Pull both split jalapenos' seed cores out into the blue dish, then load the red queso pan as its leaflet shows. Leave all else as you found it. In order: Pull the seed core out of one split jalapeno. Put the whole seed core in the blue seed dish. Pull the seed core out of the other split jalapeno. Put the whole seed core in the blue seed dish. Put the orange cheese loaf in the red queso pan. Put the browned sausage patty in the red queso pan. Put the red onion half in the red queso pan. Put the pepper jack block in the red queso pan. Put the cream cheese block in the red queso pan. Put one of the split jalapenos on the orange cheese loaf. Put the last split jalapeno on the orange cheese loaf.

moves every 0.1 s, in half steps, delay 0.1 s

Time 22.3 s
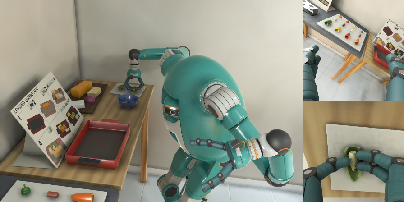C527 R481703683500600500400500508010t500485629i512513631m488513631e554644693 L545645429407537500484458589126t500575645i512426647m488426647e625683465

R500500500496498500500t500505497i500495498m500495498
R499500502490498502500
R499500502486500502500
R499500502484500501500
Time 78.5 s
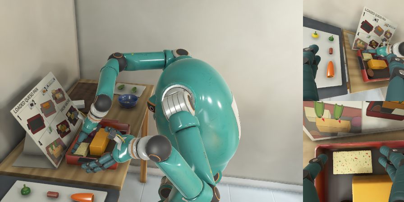C527 R430688520451587507515500599102t500440646i512558647m488559647e465621589 L466645444420537548532458585126t500575645i512426647m488426647e554683434

R562450545500518496500
R573466559499524493500
R574472567499528493500e494472542
R569474576499530493500e495474549
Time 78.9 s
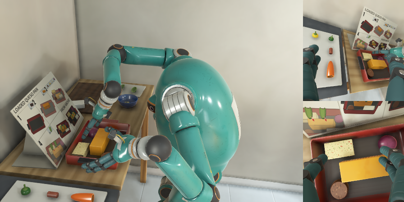C527 R445679532457589513530500595102t500440646i512558647m488559647e464614597 L466645444421537548532458585126t500575645i512426647m488426647e554683434

R561474583497532492500e495480558
R549476590496534491500
R535482599496536489500e502474580
R517482603496536489500e510462586
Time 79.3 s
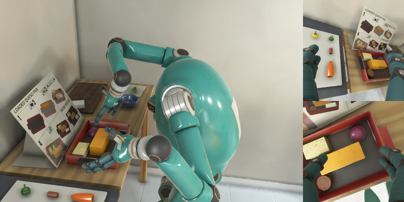C527 R456674551465592520552501586102t500440646i512558647m488559647e463609612 L466645444420537548532458585126t500575645i512426647m488426647e554683433

R500484606496536491500e515474595
R481488603496536491500e516492600
R465490599495534493500
R453496597496532494500
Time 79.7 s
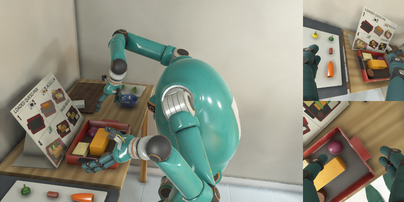C527 R453671573476594523572501570102t500440646i512558647m488559647e467606633 L466645444420537548532458585126t500575645i512426647m488426647e554683433

R444496593496528496500
R436498586496526496500
R430500581495524497500
R427502577496524498500
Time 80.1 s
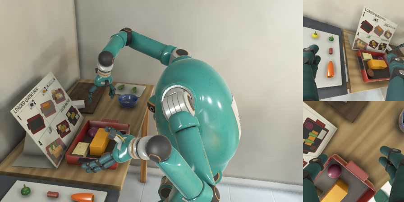C527 R440671592485596523584500554102t500440646i512558647m488559647e473609648 L466645444420537548532458585126t500575645i512426647m488426647e554683433

R424504576496522498500
R418504573496520498500
R417506570496520498500
R416506567496518498500e498508499
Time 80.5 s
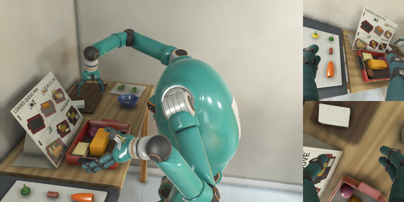C527 R423672608491597523592500540102t500440646i512558647m488559647e475612653 L466645444420537548532458585126t500575645i512426647m488426647e554683433

R416506563496518500500
R416506559497516501500
R425508551497514501500
R443504538497510501500
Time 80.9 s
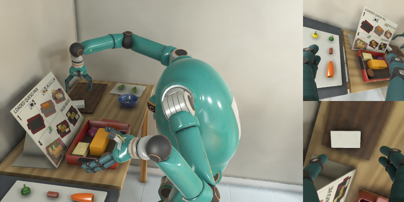C527 R406673621495598521596499528102t500440646i512558647m488559647e472615649 L466645444420537548532458585126t500575645i512426647m488426647e554683434

R460502525499506502500
R481502511
hold
R500500500
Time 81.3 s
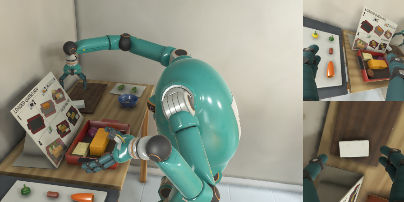C527 R401674624495598520597500525102t500440646i512558647m488559647e470616647 L466645444420537548532458585126t500575645i512426647m488426647e554683433

hold
R500502500t500496500i500505500m500505500
R499520502500502500500t500492500i500508500m500508500
R499544506
R498568508
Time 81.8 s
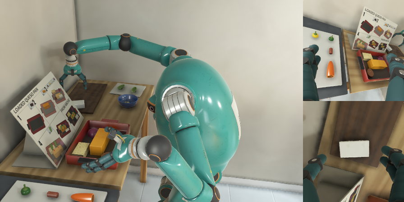C527 R401677625495598520597500525113t500434646i512564647m488565647e470618647 L466645444420537548532458585126t500575645i512426647m488426647e554683433

R497582510
R497582510i500501500
R498570508
R498554504
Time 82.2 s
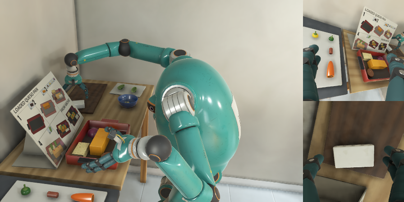C527 R400693627495598520597500525118t500432646i512567647m488567647e470626647 L466645444420537548532458585126t500575645i512426647m488426647e554683433

R499540502
R500520500
hold
hold
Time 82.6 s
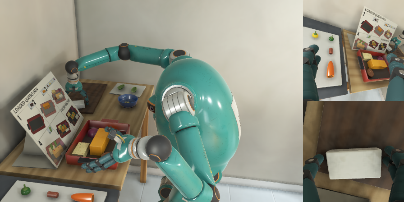C527 R400700627495598520597500525118t500432646i512567647m488567647e469629647 L466645444420537548532458585126t500575645i512426647m488426647e554683433

hold
Rt500509500i500492500m500493500
Rt500512500i500489500m500489500
Rt500511500i500489500m500490500
Rt500507500i500490500m500490500
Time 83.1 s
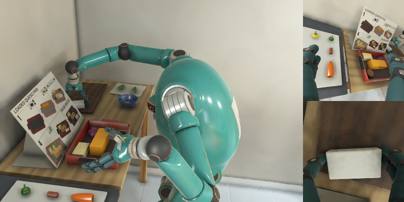C527 R400700627495598520597500525098t500442646i512558647m488558647e469629647 L466645444420537548532458585126t500575645i512426647m488426647e554683433

Rt500499500i500501500m500501500
Rt500498501i500499500m500499500
Rt500503502i500496501m500496501
Rt500507502i500491501m500492501
R500490500
R500472500t500510500i500489500m500490500
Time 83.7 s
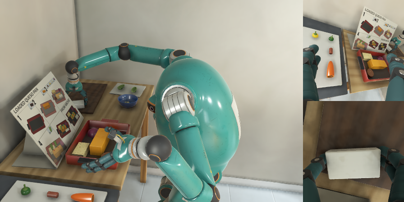C527 R400700627495598520597500525096t500442647i512555647m488555648e470629647 L466645444420537548532458585126t500575645i512426647m488426647e554683433

R504446496500498500500i500491500
R513426488500496500500t500511500i500491500
R531420478500492500500
R550424463500484500500
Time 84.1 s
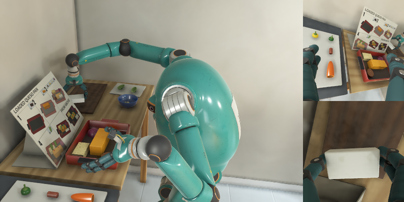C527 R404686625494598520596500528095t500442646i512554647m488554647e471621650 L466645444420537548532458585126t500575645i512426647m488426647e554683433

R565430452498480499500
R572434447499478497500
R574438443501478498500e518456514
R573442441501476498500e514460507
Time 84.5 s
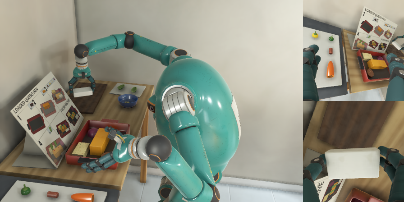C527 R418671614490598519590500543095t500442646i512554647m488554647e476612655 L466645445420537548532458585126t500575645i512426647m488426647e554683434

R575446437499474497500e512466504
R576452435499474497500e505468494
R576458431500472500500
R575464428500470500500
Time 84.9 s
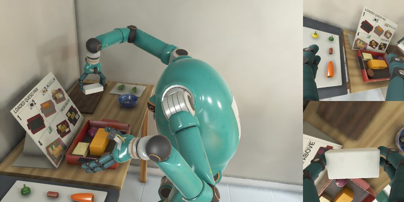C527 R434661600487598517580501560095t500442646i512554647m488554647e478605655 L466645445420537548532458585126t500575645i512426647m488426647e554683434

R575474424499468497500
R573484418499466497500
R571498417501464498500
R567512417500462500500
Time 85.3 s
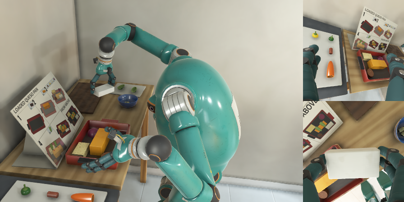C527 R449657582483598513562500578095t500442646i512554647m488554647e474602647 L466645444420537548532458585126t500575645i512426647m488426647e554683433

R560528416498462499500
R553542417499464497500e470510435
R545556420501464498500
R538568425500464500500
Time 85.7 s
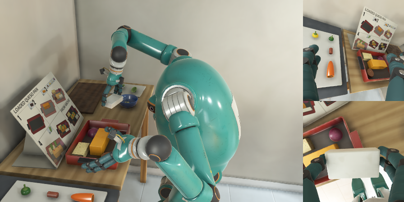C527 R461666565481598509539499592095t500442646i512554647m488554647e468604634 L466645444421537548532458585126t500575645i512426647m488426647e554683433

R530574432498468499500
R522576439498472499500
R516566452498476499500
R511548465498484499500
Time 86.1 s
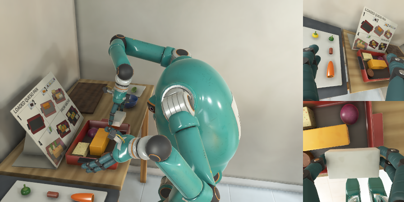C527 R466682551480598504518500598095t500442646i512554647m488554647e463614621 L466645444420537548532458585126t500575645i512426647m488426647e554683433

R505526480500490500500
R502510492
hold
hold
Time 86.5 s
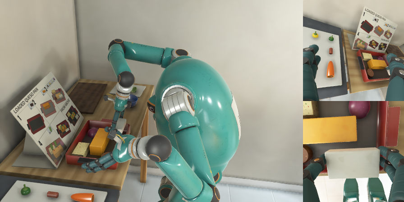C527 R467685549479598503514500599095t500442646i512554647m488554647e462616618 L466645444420537548532458585126t500575645i512426647m488426647e554683433

hold
R497516501
R496534503
R496550503
R497554501
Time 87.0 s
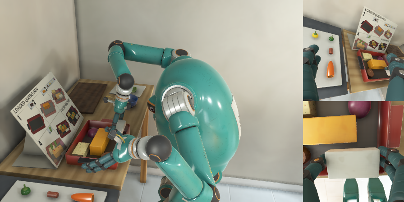C527 R466690549479598503514500599095t500442646i512554647m488554647e462620618 L466645444420537548532458585126t500575645i512426647m488426647e554683433

R500550500
R502538501
R500526500e500510496
R500516500
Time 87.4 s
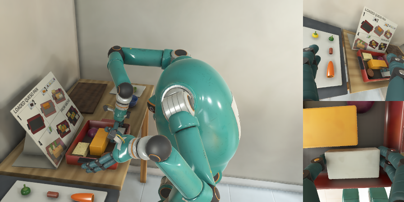C527 R466700549479598503514500599095t500442646i512554647m488554647e462626617 L466645444420537548532458585126t500575645i512426647m488426647e554683433

R500506500
hold
R500500500
hold
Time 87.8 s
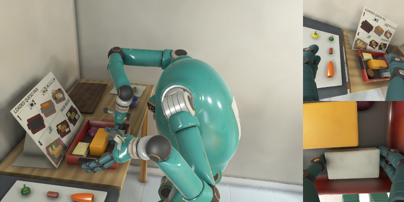C527 R466702549479598503514500599095t500442646i512554647m488554647e462626617 L466645444420537548532458585126t500575645i512426647m488426647e554683433

Rt500508501i500493500m500494500
R500500500t500503500i500498500m500498500
Rt500499500i500501500m500501500
Rt500498500i500502500m500502500
Rt500497500i500503500m500503500
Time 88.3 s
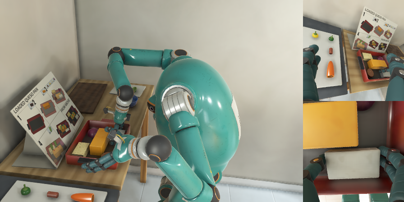C527 R466702549479598503514500599099t500440646i512556647m488556647e462626617 L466645444420537548532458585126t500575645i512426647m488426647e554683433

Rt500496500i500504500m500504500
Rt500495500i500507500m500507500
Ri500506500
Rt500499500
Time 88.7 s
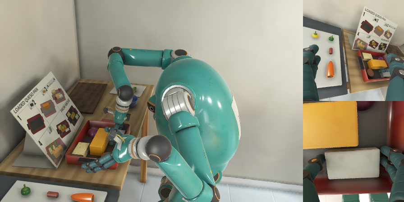C527 R466702549479598503514500599110t500435646i512562647m488562647e462626617 L466645444420537548532458585126t500575645i512426647m488426647e554683433

Ri500502500
R500498500
R500482500m500501500
R500464500
R500444500
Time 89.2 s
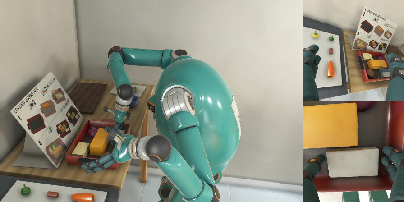C527 R466698549479598503514500599112t500435646i512564647m488564647e462624618 L466645444420537548532458585126t500575645i512426647m488426647e554683433

R500434500
R500442500
R500458500
R500480500
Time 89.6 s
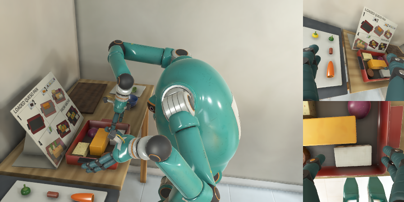C527 R466686549479598503514500599112t500435646i512564647m488564647e463616619 L466645444420537548532458585126t500575645i512426647m488426647e554683433

R500494500
hold
R500500500
R499500502500502500500t500505500i500496500m500497500
R494496517502506501500t500512500i500489500m500489500
R485490537502512501500i500489500
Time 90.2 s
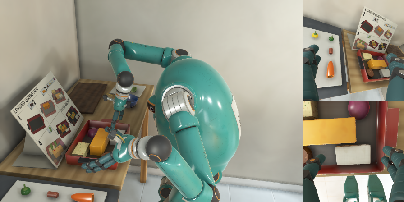C527 R466685550479598503515500599107t500438646i512562647m488562647e463616620 L466645444420537548532458585126t500575645i512426647m488426647e554683433

R473484562501518503500t500508500i500489500m500489500
R467480582501524503500t500505500i500489500m500489500
R464478594502528501500t500504500i500488500m500489500
R465478596502528501500t500505500i500488500m500489500e532482588
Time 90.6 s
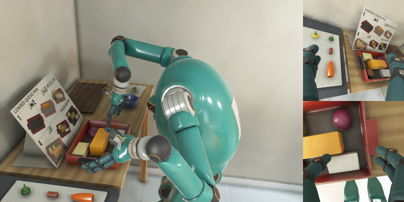C527 R460682564479597508529499596082t500448646i512547647m488548647e466613635 L466645444420537548532458585126t500575645i512426647m488426647e554683433

R467480600504530502500t500507500i500488500m500489500e537480586
R471482602504530502500t500509500i500495500m500495500e542480577
R473484603504532502500t500509500i500496500m500495500
R473482603504532502500t500509500i500498500m500496500
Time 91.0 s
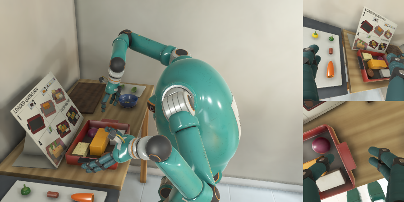C527 R453677586480597514550498587063t500456646i512536647m488537647e475609653 L466645444420537548532458585126t500575645i512426647m488426647e554683434

R476484605504532502500t500501500m500498500
R481486605504532502500t500504499i500494499m500494499
R484488606504532500500t500502500i500499500m500499500
R487490605504532500500t500506499i500497499m500496499
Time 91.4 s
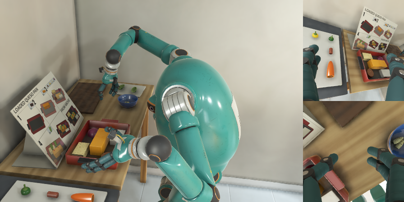C527 R449674609483596520569497572053t500462645i512532646m488533647e487609667 L466645444420537548532458585126t500575645i512426647m488426647e554683434

R491492605504534500500t500502500i500502500m500501500e556494549
R493494606504534502500t500501500e557492542
R498494606504534502500
R501496608504534500500
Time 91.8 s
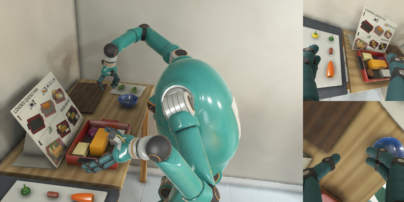C527 R447672632488596526585496553051t500465645i512533646m488533647e499607677 L466645444420537548532458585126t500575645i512426647m488426647e554683434

R506502608504534497500m500501500
R508502607503532499500
R513504607504534500500
R515504607504534500500
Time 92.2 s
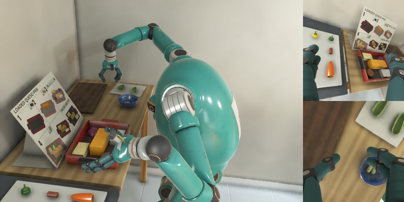C527 R449673655496595530595494530052t500465645i512533646m488533647e511609684 L466645444420537548532458585126t500575645i512426647m488426647e554683434

R519506604504534500500
R524508604503532499500e543494513
R526510599504532497500
R525510587503528499500
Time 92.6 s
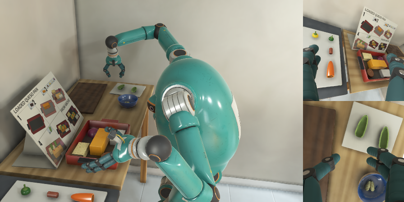C527 R454674678505595532600493506052t500465645i512533646m488533647e520608687 L466645444421537548532458585126t500575645i512426647m488426647e554683434

R520510566503522499500
R515506546503514499500
R507502522
R502500505502502501500
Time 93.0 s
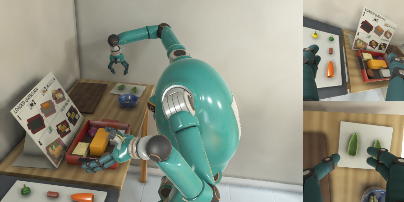C527 R458676691511594532599492491052t500465645i512533646m488534647e524609688 L466645445420537548532458585126t500575645i512426647m488426647e554683433

R500500500
hold
R500504500
R500520504
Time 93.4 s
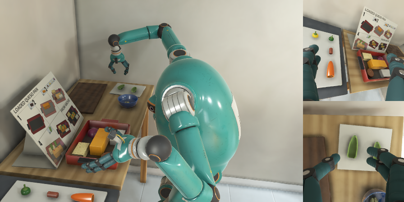C527 R458676691510594533599492491052t500465645i512533646m488534647e524609688 L466645444420537548532458585126t500575645i512426647m488426647e554683433

R503542508498498499500
R504564513
R504578518500498500500
R503578515
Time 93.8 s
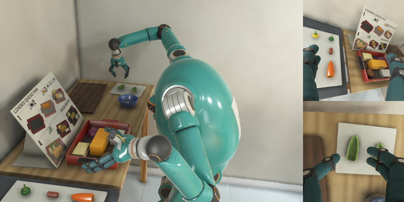C527 R459686693510594532599492492052t500465645i512534646m488534647e523612689 L466645444420537548532458585126t500575645i512426647m488426647e554683433

R502570510
R502554505
R501538503
R500520500
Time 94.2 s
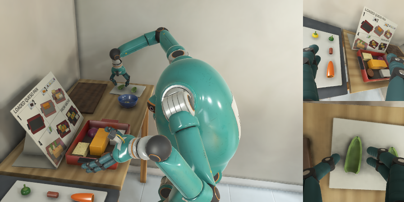C527 R459700695510594533599492492052t500465645i512534646m488534647e521616689 L466645444420537548532458585126t500575645i512426647m488426647e554683433

hold
hold
hold
Rt500508500i500492500m500492500
Rt500512500i500488500m500488500
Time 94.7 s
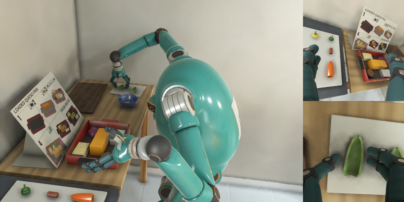C527 R459702695510594533599492492051t500465645i512533646m488533647e520616689 L466645444420537548532458585126t500575645i512426647m488426647e554683433

Rt500512500i500488500m500488500
Rt500503500i500498500m500498500
Rt500506498i500496499m500495499
Rt500506498i500495499m500495499
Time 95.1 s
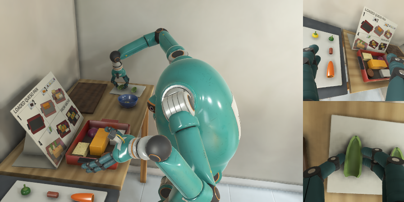C527 R459701695510594533599492492031t500476646i512524647m488523647e520616689 L466645444420537548532458585126t500575645i512426647m488426647e554683433

R499490502t500507498
R501470503t500505499m500495499
R500450491500502500500i500497499m500494498
R498436477500504500500m500493498
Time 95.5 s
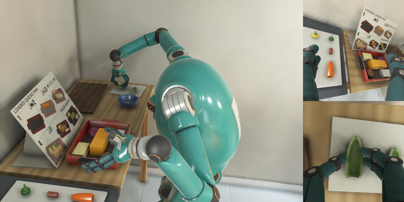C527 R459697696510594533599492492026t500479645i512520646m488523647e522615689 L466645444420537548532458585126t500575645i512426647m488426647e554683433

R496438451500510500500t500505499e493478492
R495456421500520500500
R493472400501524498500
R493480394501526498500
